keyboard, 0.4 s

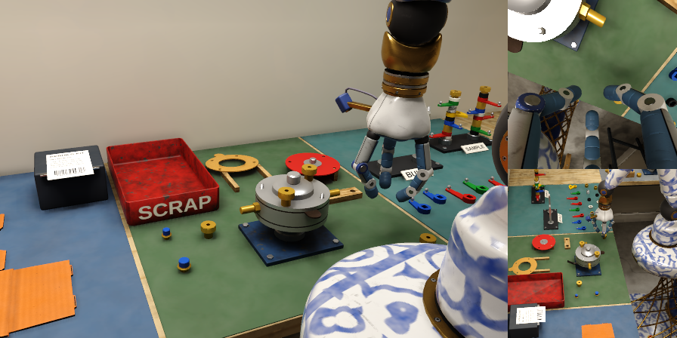R 213 311 619, 0 100 0, 94 0 33, 33, tips 0 -24 147, 21 12 147, -21 12 147. Base. Camera 429, 1 42 91, 100 -3 0

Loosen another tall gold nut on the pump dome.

> a82 r26 s9 e50 x1
